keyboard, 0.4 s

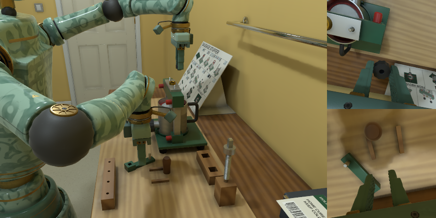R -66 416 619, 0 100 0, 16 0 -99, 25. L 59 228 945, 1 100 0, -15 0 99, 27. Base. Camera 485, 0 39 92, 100 1 0

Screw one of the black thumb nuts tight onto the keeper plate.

L> a25 r18 s47 q21 x25
